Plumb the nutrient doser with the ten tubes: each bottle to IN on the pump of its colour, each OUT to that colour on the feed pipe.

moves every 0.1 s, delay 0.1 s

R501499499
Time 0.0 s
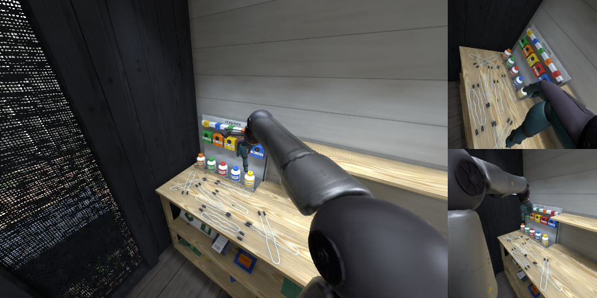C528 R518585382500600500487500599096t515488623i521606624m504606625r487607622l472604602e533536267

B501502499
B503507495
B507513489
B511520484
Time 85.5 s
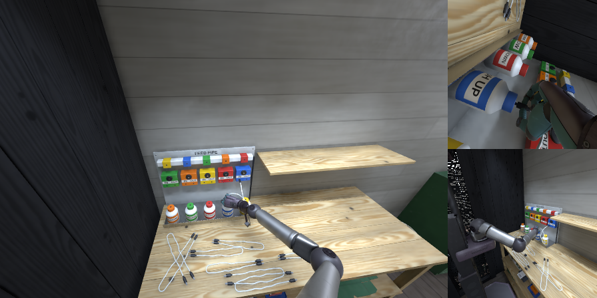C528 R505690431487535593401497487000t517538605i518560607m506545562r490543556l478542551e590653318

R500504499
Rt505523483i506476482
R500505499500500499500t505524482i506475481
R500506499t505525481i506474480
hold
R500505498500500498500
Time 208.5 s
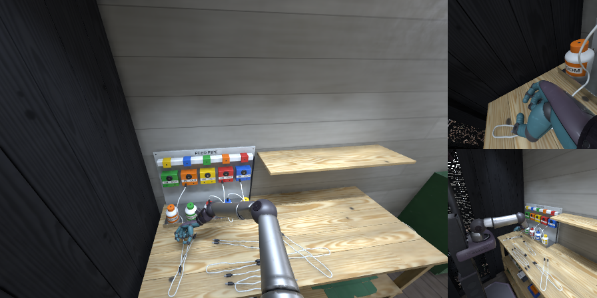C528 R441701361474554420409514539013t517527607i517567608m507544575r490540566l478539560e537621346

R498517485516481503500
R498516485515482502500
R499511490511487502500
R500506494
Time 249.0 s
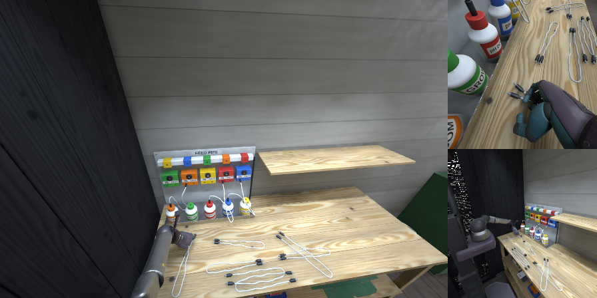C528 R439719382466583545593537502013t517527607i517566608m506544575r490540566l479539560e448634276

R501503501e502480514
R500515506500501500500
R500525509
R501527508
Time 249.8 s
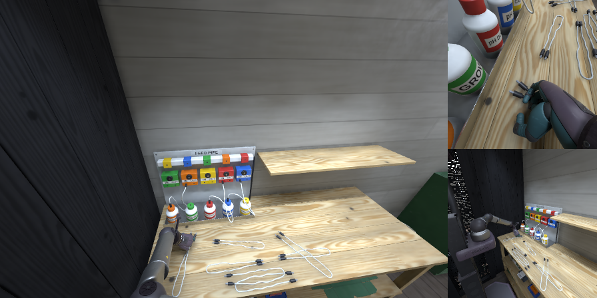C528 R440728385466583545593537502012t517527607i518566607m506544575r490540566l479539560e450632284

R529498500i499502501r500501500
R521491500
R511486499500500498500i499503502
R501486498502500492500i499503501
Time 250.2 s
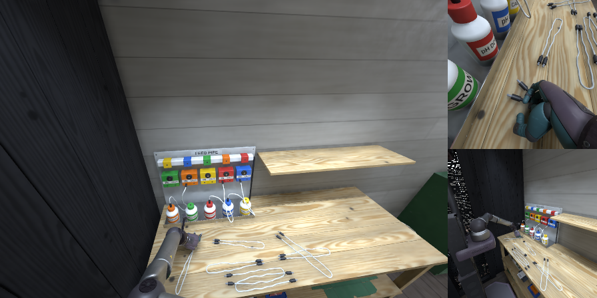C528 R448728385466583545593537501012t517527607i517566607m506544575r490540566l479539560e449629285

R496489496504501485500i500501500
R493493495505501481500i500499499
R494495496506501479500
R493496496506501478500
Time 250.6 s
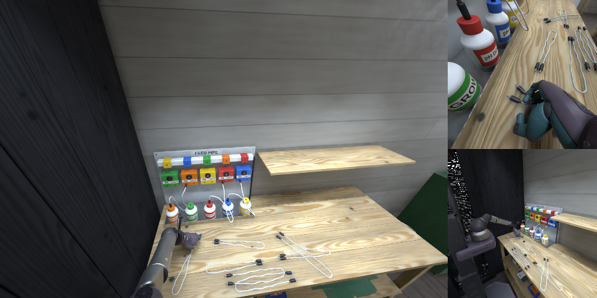C528 R448724384478585547597524502014t517527607i517568608m506544575r490540566l479540560e449633281

R495496497505501480500
R497497497504501487500
hold
R501499499501500498500
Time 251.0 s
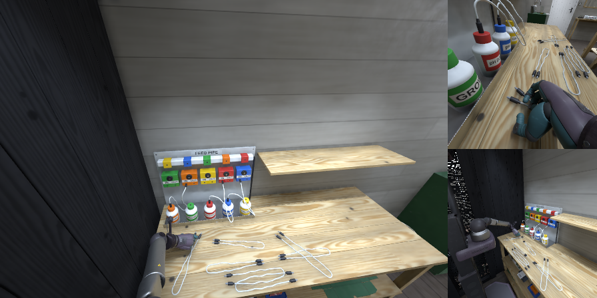C528 R446723384498585552600502502013t517527607i517567608m506544575r490540566l479540560e450643279

hold
hold
R503491500498501507500
R505484499497502514500e493473493
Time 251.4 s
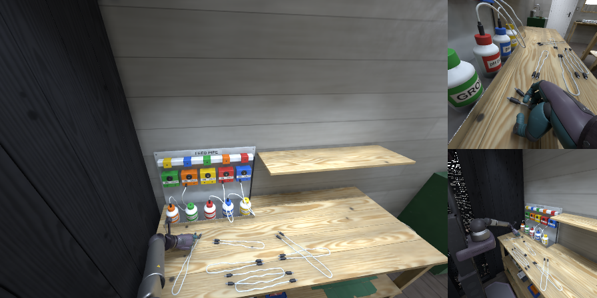C528 R446723384499585553600500502013t517527607i517567608m506544575r490540566l479540560e451644279

R509479499496503520500
R512482498496503522500
R513492499495503522500
R512504499496502521500
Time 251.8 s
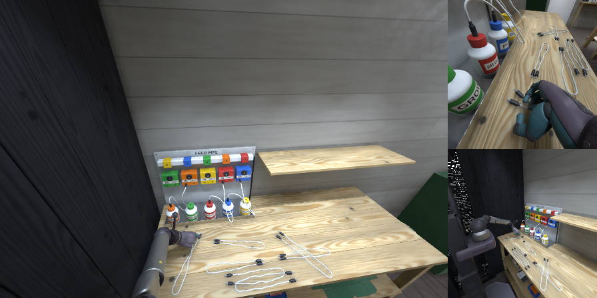C528 R448718384485585550598519499013t517527607i517567608m506544575r490540566l479540560e448633278

R509507499497502515500
hold
hold
hold
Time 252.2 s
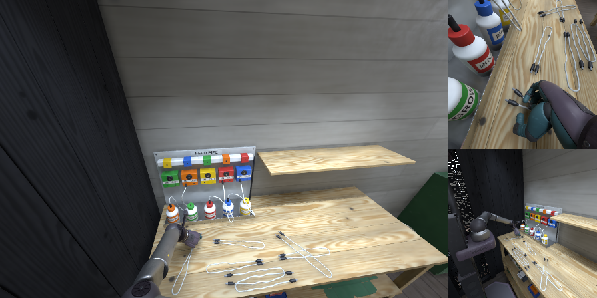C528 R450719383470583547593537495013t517527607i517567608m506544575r490540566l479540560e448624281

hold
R501513504
R502525508500501500500
R502529508
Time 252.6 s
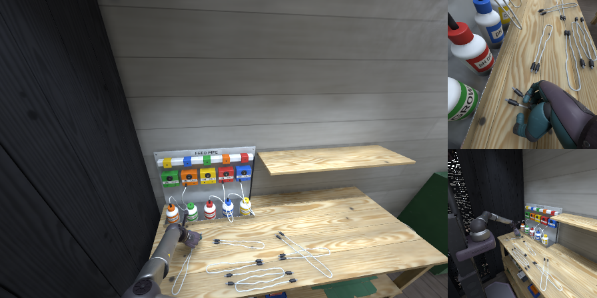C528 R450721384469583547593537495013t517527607i517567608m506544575r490540566l479540560e448624282

R503522505
R510512501
R518504498
R517494498i500501501
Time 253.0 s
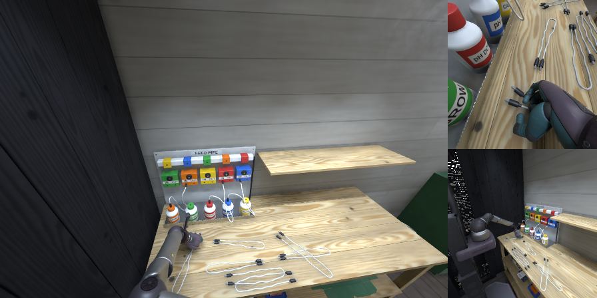C528 R452728386470583547593537494012t517527607i518565607m506544575r490540566l479540560e450630286

R511486498500500499500
R502485498501500493500i500502501e497506489
R496488498502501486500i500501500
R494493497503501481500
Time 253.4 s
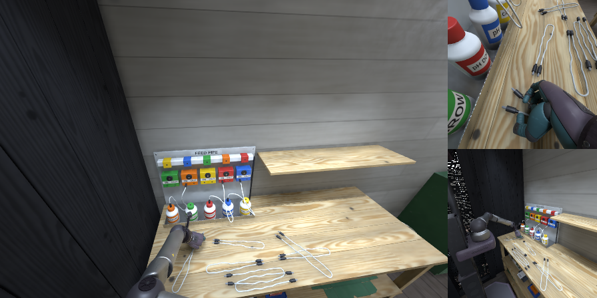C528 R455725385473584548594533494013t517527607i518567608m506544575r490540566l479540560e449628285

R492495497504501479500
R493495497504501478500i500499500
R494496497504501479500
R496497497503501485500
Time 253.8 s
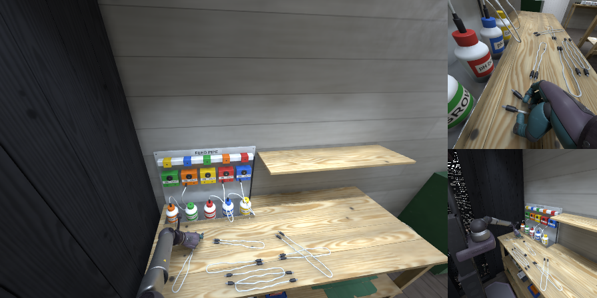C528 R453723385495586551599510494013t517527607i518567608m506544575r490540566l479540560e450638281

hold
R500498499501500497500
hold
hold
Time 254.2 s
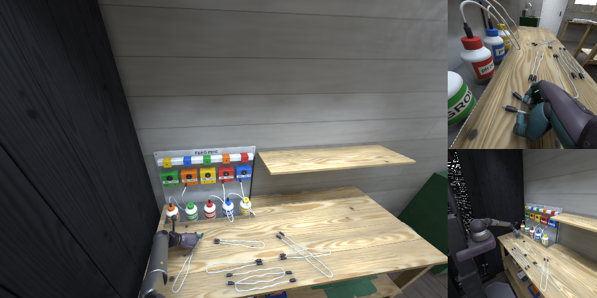C528 R453722384504585553600500493013t517527607i518566608m506544575r490540566l479540560e451644281

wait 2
Re499491506
Re499483509
Re499479512
R501501501e501482514
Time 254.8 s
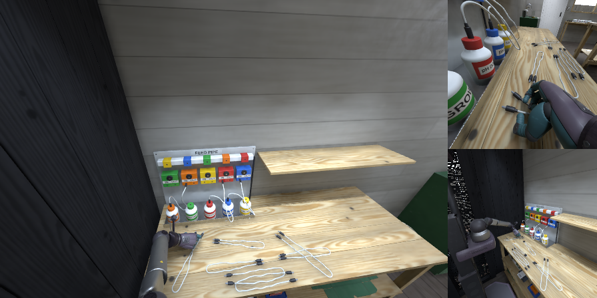C528 R453722384504585553600500493013t517527607i518566608m506544575r490540566l479540560e451641282

R502505506500498500500
R503509513500496500500
R505513517500494500500
R505514516500494500500
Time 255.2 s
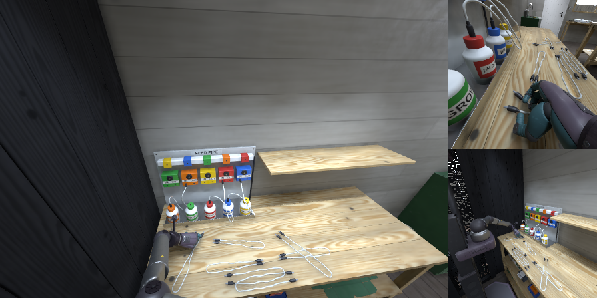C528 R453724387503585553600500495013t517527607i518566608m506544575r490540566l479540560e451638287

R504514512
R502512507
R502509503
R501507501
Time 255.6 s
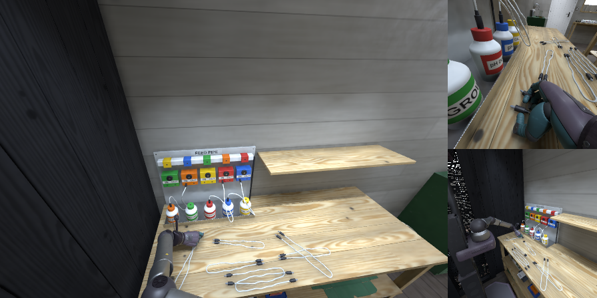C528 R454729391500585553600499501013t517527607i518566607m506544575r490540566l479540560e453642291

R502506500500500501500t500505500i500496501
hold
Ri499497501
Rt500503500i500496501
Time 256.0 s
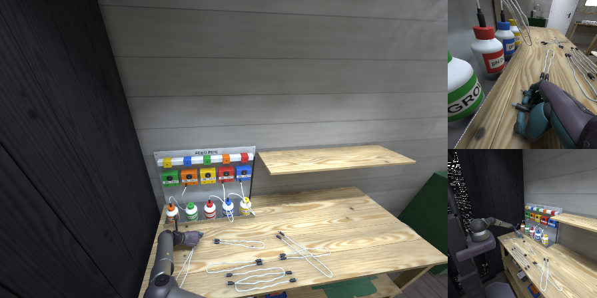C528 R453730392501585553600499501007t517530607i518561607m506544575r490540566l479540560e454643292

Rt500502499i500495500
Rt500503499i501495500
Rt500500499i500498499
Rt501509495i502490494m500500498r500500499l500500498
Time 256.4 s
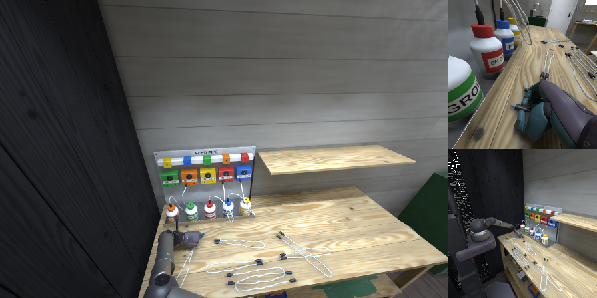C528 R453730392500585553600499501003t517533607i518558608m506544575r490540566l479539560e454643292

Rt502518490i503483489m500500497r500500497
Rt503522487i505480486m500500497l500500497
R501499499m500500497r500500497
R501493499t503522486i504479485m500500497r500500497l501500498
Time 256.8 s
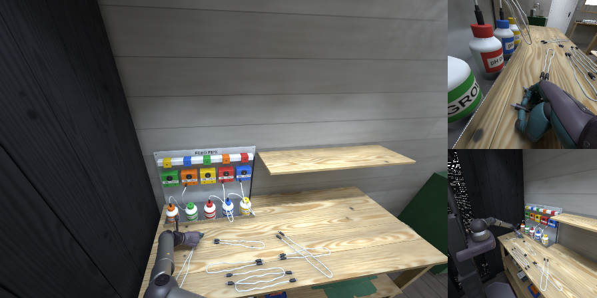C528 R454730392500585552600499501001t518534606i519557608m506544572r490540564l479539558e454643292

R500484499m500500497l501501498
R500470499m500500497r500500497l501501498
R500464499t502518490i504482489m500500497r500500497l500500498
R501472499t502513493i503486492m500500497l500500498
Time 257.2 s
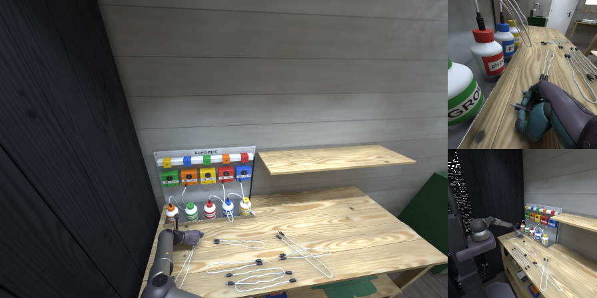C528 R454726392500585553600500501001t518535606i519557609m506544568r490540561l479540555e453639290

Rt501510494i502489493m500500497r500501497l500500498
Rm500500497l500501498
Rm500500497l500501498
hold
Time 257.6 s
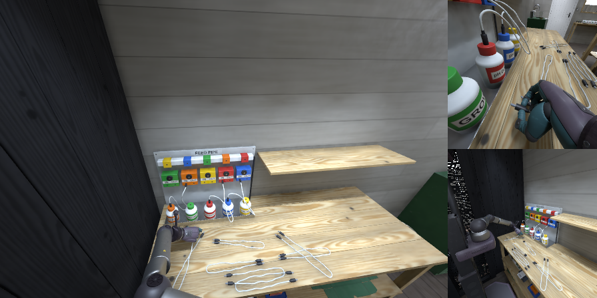C528 R454720392500585553600500501001t517534606i518557609m506544565r490541557l479540553e451634289

Rt501511494i502489493m500501499r499501499l500501499
R501506499t502516491i503485490
R501517499i504484490r499502499
R501526499t502517491
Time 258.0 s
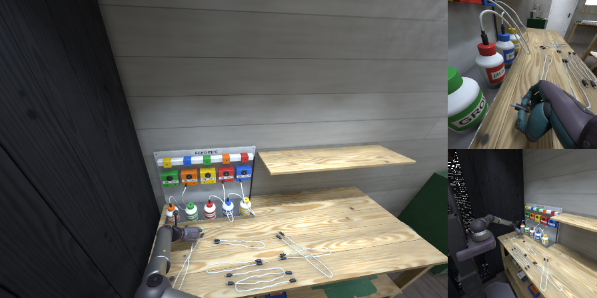C528 R454720392500585553600500501001t517534606i518557609m506545563r490542556l478542551e451635289

R501530499t502515492i503485491
R501523499t501507497i502493496r500499500
R501513498t500499500i500501500
Rt500497500i499503500
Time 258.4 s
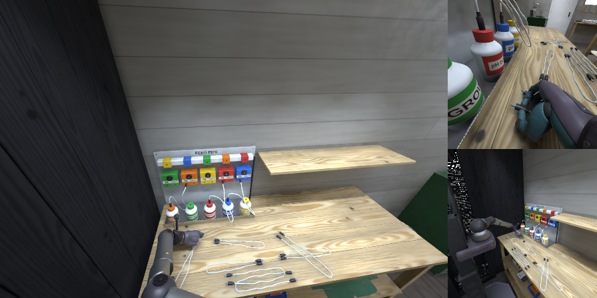C528 R454729392500585553600500501002t518534607i519557609m506545563r490543556l478542551e454641291

Rt500495500i499505500
Rt500491501i499510499m500499504r500500503l500499501
Rt500494500i499510498m500498507r500499504l501498505
R501499500t500498499i499509498m500498508r500499508l500499503
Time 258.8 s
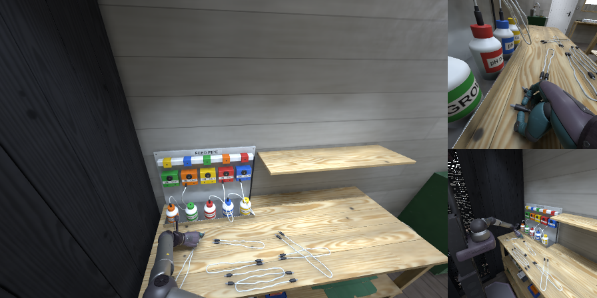C528 R454730391500585553600500501009t518529607i518562609m506545563r490542556l478542551e454642291

Ri500502499m500500506r500499506l501499506
Rt500502500i500499501m500501505l500499504
Ri500497501r500500502
Rr500500502
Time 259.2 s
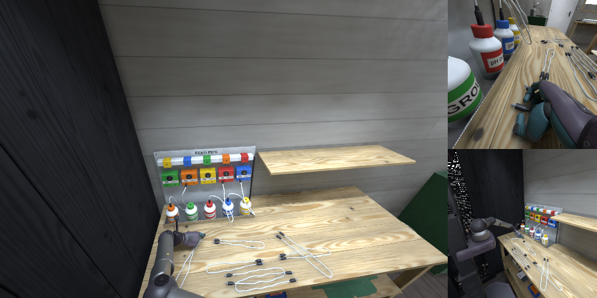C528 R453730392500585553600500501014t518527606i517568607m506544573r490540564l478539558e454642291

Rl501500501
Rl501500501
hold
hold
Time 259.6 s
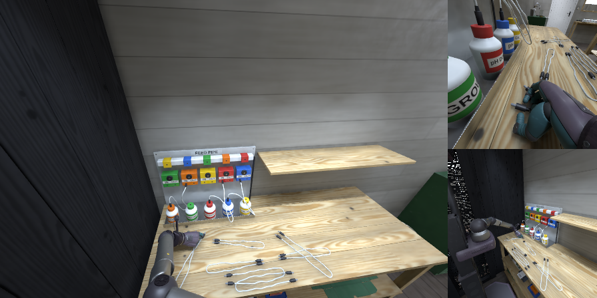C528 R453730392500585553600500501013t517528607i517567608m506544574r490540566l479539559e454642291

R501485488
R501472478
R500473477
R501484485
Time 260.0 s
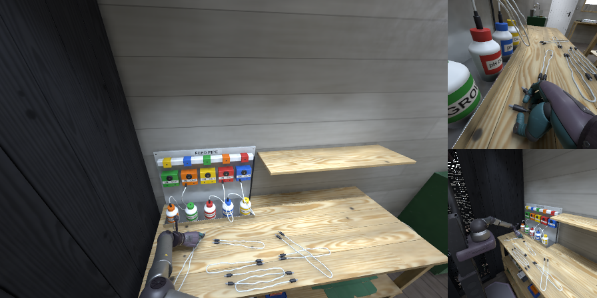C528 R453727389500585553600500501013t517528607i517567608m506544574r490540566l479539559e452639287

hold
R502498499
hold
hold
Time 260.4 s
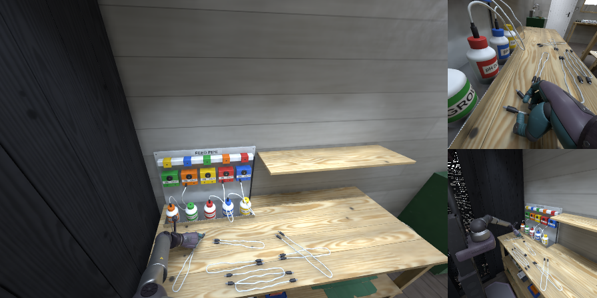C528 R453723386500585553600500501013t517528607i517567608m506544574r490540566l479539559e450635284

R501499499
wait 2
R502509510500498500500
R502518520500497500500
R502521521500497500500
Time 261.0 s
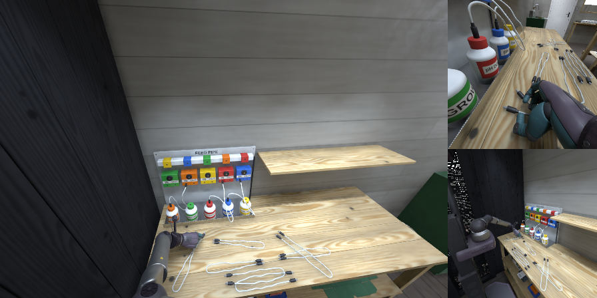C528 R453723386500585553600500501013t517528607i517567608m506544574r490540566l479539559e450635285

R501518514
R501511505
R501506501
hold
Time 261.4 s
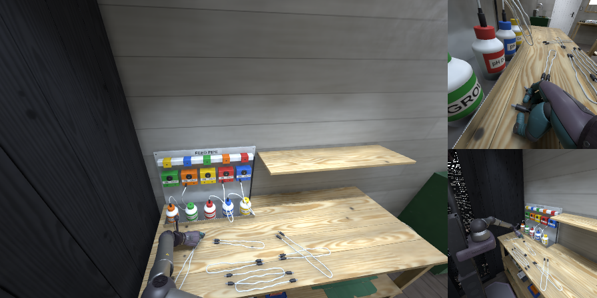C528 R454730392499585553600499504013t517528607i517567608m506544574r490540566l479539559e454642291

hold
hold
Rt500505500i501495500
hold
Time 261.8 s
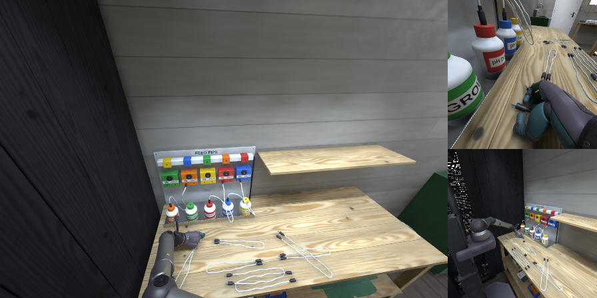C528 R454730392499585553600499504013t517528607i517567608m506544574r490540566l479539559e454642291

Ri501495500
Ri500495500
Ri500495500
Rt500501500i500495500
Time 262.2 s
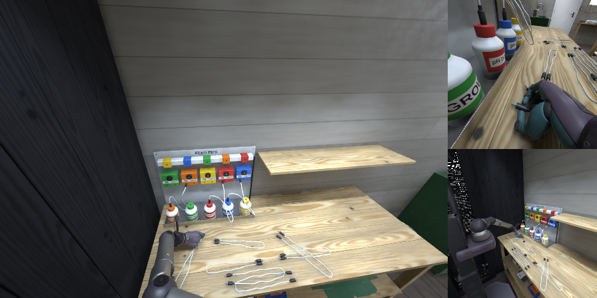C528 R454730392499585553600499504005t517532607i518561608m506544574r490540566l479539559e454642291

Rt500503500i500500499
Rt501507496i502492496m500500499r500500499l500500499
Rt502516491i503485491m500500497r500500497l500500497
Rt503521486i505479486
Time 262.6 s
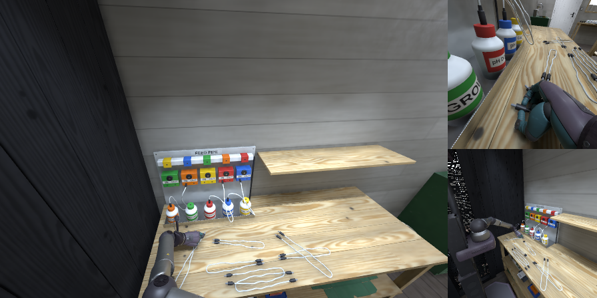C528 R454730392499585553600499504002t517534607i518559608m506544574r490540566l479539559e454642291

R501499499m500500497r500500497
R501493499t502519488i503481487m500500497r500500497l501501498
R501485499t501515492i503484491m500500497l501501498
R501472499t501510495i502488494m500500497r500500497l501501498
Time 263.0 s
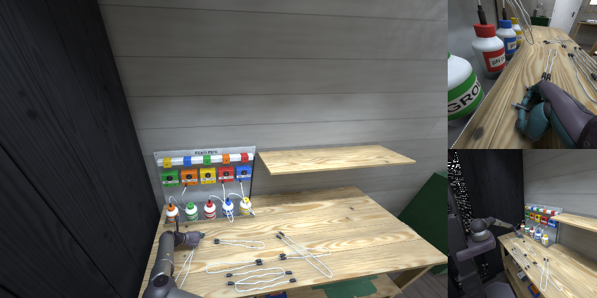C528 R454730392498585553600500504001t518535606i518558608m507544570r490540562l479539556e454642291

R501464499t501509495i502489494m500500497r500500497l500500498
R501470499m500500497l500500498
Rm500500497r500501497l500500498
hold
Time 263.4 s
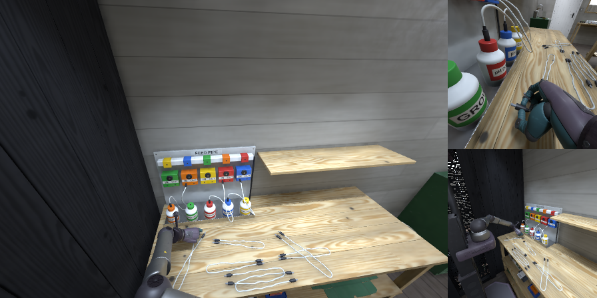C528 R454721392498585553600500504001t518535606i520557609m507544566r490540559l479540553e451634288

Rm500501498r500501498l500501498
hold
hold
R501477495t502515492i500485491r500502499l500501500
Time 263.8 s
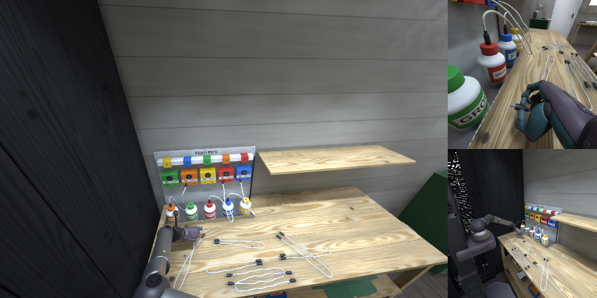C528 R454719392498585553600500504002t518534607i522557608m507545563r490541557l478541551e451634288

R501456491500499500500t502516491i500484490
R500438487t503517490m500500499e489458474
R500435485500498500500e492456474
R500434485
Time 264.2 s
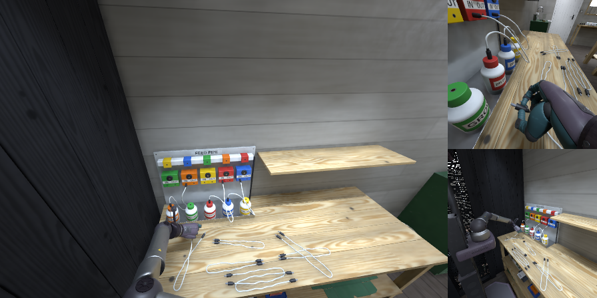C528 R453706389498585553600500505001t518534606i519557609m507545563r490543556l478542551e449625283

R500434485t502518489i503482488
R501433485500499500500t502516491i503484490
R501434484t502518489i503482488
R501434484500499500500t502517491i503484490
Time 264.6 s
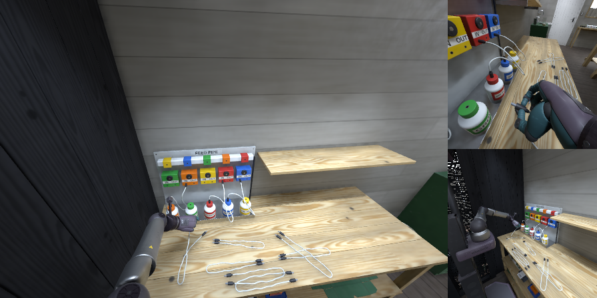C528 R453684384497585553600500507001t518534606i518557609m507545562r490543556l478542551e448609275

R500434484500499500500
R500434484
R500434483500499500500
R500434482500499500500
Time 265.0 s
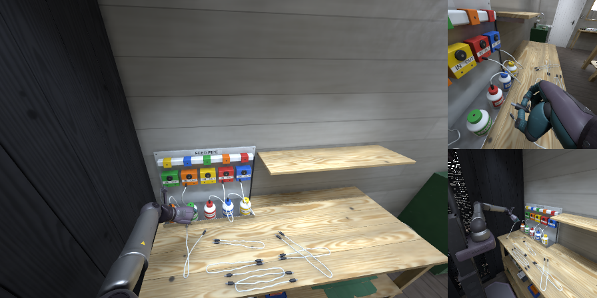C528 R453662379496585553600500508001t518535607i519557609m507545562r490543556l478542551e450595267

R500435482500498500500t502518489i504482488
R500435482t502516490i503484489
R500434483
R500434483500499500500t502518489i504482488
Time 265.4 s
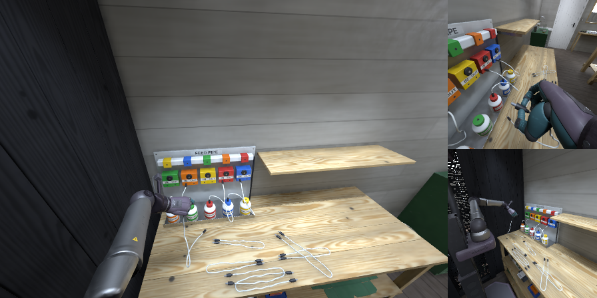C528 R452640374495585552600500510001t518535607i519557609m507545562r490543556l478542551e455582260

R500434483
R501435482501499500500t502521486i504480485
R501435482501499500500t502518489i504482488l500500499e516479487
R500435482500498500500t503521486i505480485
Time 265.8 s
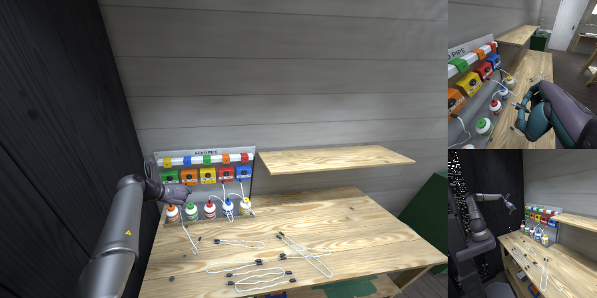C528 R452618368494585553599500511001t518535606i518557609m507545562r490543556l478542551e462572255

R500438483
R501455488t502521486
Rt502524484i505477482
R501492498t502521487i505480485
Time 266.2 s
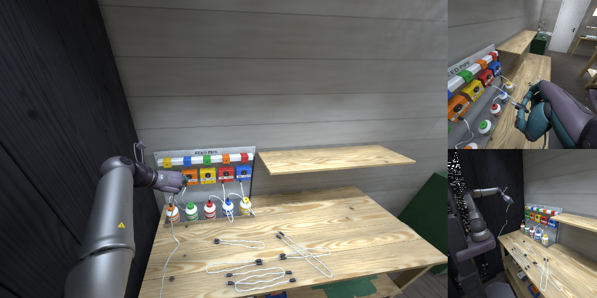C528 R451599363493585552599500513001t519535606i518557609m507545562r490543556l478542550e467566252

Rt501517490i504483489r499501499
Rt501516490i503484489
hold
hold
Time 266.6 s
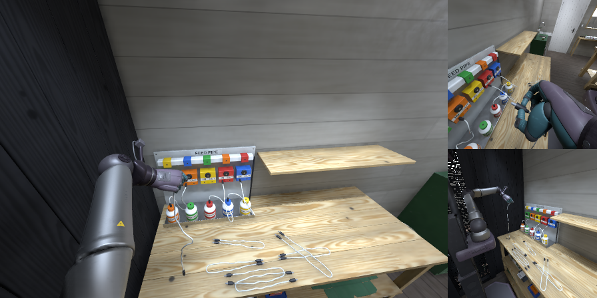C528 R451598363493585552599500513001t519535607i519557609m507545562r490544555l478542550e468565252

R503499499
B500501500
R505499499 B500503500
R506499500 B500505500
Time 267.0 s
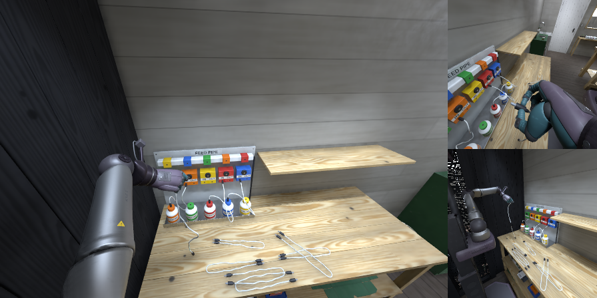C528 R451598363493585552599500512001t518535606i519557609m507545562r490544555l478542550e468565252

R507499500 B500506500
R509499500 B500507500
R512499500 B500508500
R513499500 B500509500
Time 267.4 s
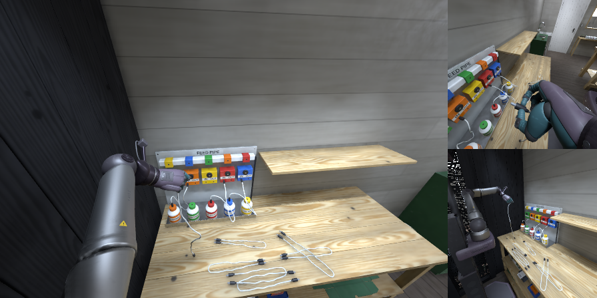C528 R453598364493585552599500512001t518535606i519557609m507545562r490544555l478542550e469564251

R514499500 B500510500
R515500501 B500511499
R517500501 B501512499
R518499501 B501513500
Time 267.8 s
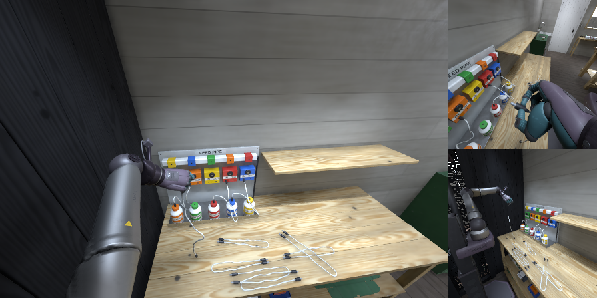C528 R458598364493585552599500513001t518535606i519557609m507545562r490544555l478542550e470563250

R519499501 B500514500
R520499501 B500515500
R521499501 B500515500
R521499501 B500516500
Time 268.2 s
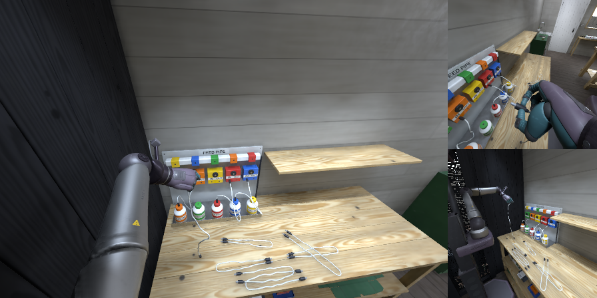C528 R464598365493585553599500513001t518535606i519557609m507545562r490544555l478542550e472561250

R522499502 B500516500
R523499501 B501517500
R523499502 B501517500
R523500502 B500517499
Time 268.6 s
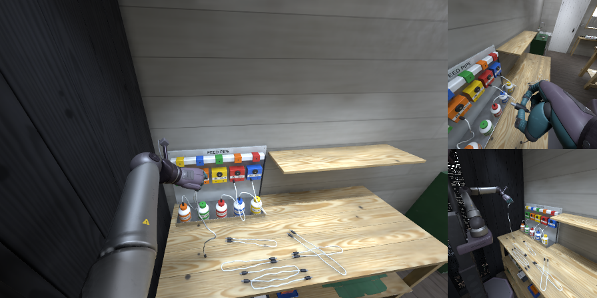C528 R471598366493585552599500513001t518535606i519557609m507545562r490544555l478542550e475559249

R523500501 B500516499
R523499501 B500516500
R523499501 B500517500
R522499502 B500517500
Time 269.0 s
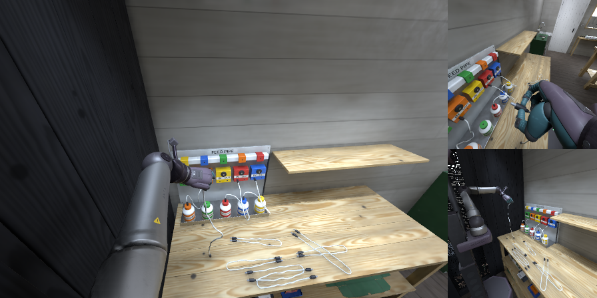C528 R478598366493585552599500513001t518535606i519557609m507545562r490544555l478542550e477557248

R522500501 B501516500
R521499502 B501515500
R521500502 B500514499
R520499501 B500514500
